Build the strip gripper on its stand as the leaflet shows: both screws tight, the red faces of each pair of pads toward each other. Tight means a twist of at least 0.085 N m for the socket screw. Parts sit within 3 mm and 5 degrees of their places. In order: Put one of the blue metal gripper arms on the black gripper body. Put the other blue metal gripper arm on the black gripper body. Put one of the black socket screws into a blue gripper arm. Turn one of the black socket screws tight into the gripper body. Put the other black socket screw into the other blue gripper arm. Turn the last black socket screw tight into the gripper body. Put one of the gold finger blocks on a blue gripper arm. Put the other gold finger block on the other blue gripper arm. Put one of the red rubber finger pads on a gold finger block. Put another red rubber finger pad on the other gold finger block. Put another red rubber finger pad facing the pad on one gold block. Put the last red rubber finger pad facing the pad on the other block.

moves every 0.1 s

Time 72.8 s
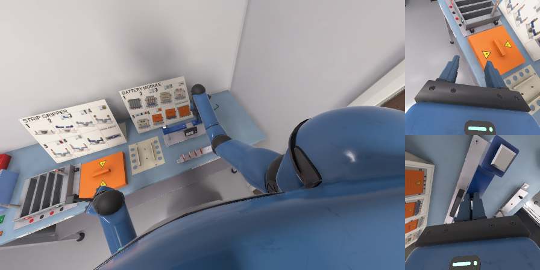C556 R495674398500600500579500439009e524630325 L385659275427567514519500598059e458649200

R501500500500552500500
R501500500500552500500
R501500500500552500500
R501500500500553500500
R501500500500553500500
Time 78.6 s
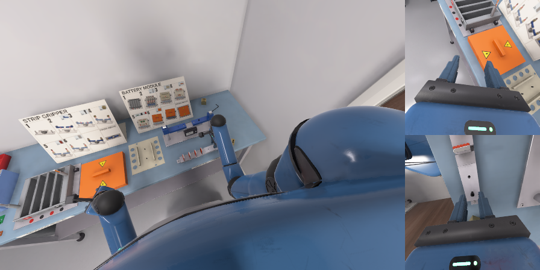C556 R520691360499600500461500592028e541651285 L385659275427567514519500598059e458649200

R500500500500500499500
hold
hold
hold
R499505499
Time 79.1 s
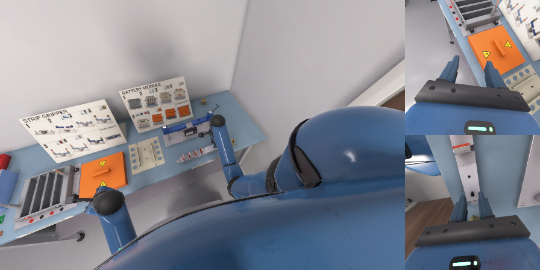C556 R520691360500600500461500592028e541651285 L385659275427567514519500598059e458649200

R499511499500500500491
R500513500
R500511500
R500507500
hold
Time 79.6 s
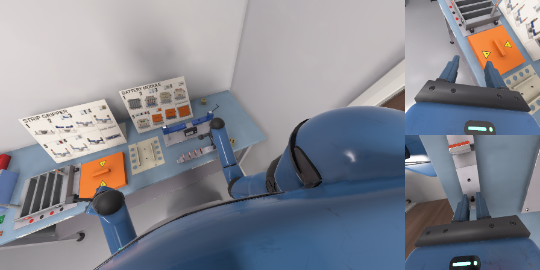C556 R520696360500600500461500592019e541652284 L385659275427567514519500598059e458649199

hold
R500499500500500500481
hold
hold
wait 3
R500490500
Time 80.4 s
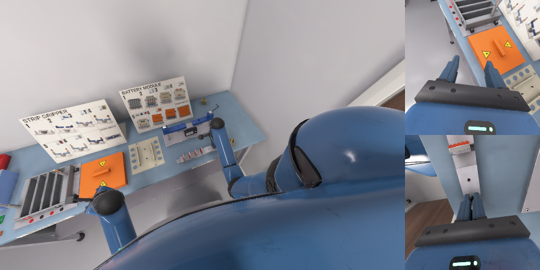C556 R520696360500600500461500592009e541652284 L385659275427567514519500598059e458649200

R498481501501498501500
R486477506501485501500
R473477511501470500500
R463477516502459499500
R459478518503454500500
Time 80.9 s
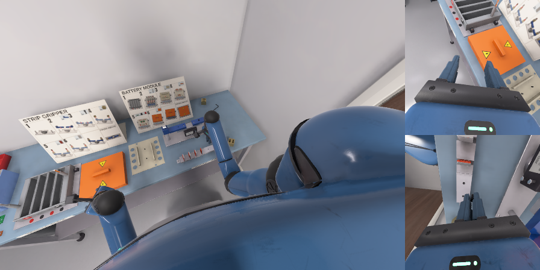C556 R509685364500600502428498570009e536650292 L385659275427567514519500598059e458649200

R457479518503452500500
R457479518503452499500
R457478518504452499500
R458478518504452499500
R458479519504451498500
